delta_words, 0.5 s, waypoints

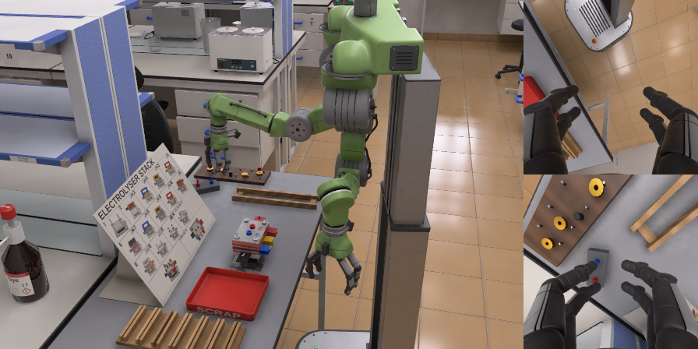R -201 967 1859, -10 99 3, 50 8 -86, 33, tips 18 -26 147, 18 23 147, -18 24 147, -18 -23 147. L 154 945 1162, 0 100 0, 79 0 -62, 93, tips 18 54 147, 18 -54 147, -18 -55 146, -18 55 147. Base. Camera 1076, -2 48 88, 100 4 0

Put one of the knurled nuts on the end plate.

R left 47 down 36 away 115 tipnear 2 ccw 34 tipright 2 close 7t500504498i500495498m500494498r500505498 L away 1 tipaway 0 open 1t500500500i500499500m500499500r500501500 B500500500
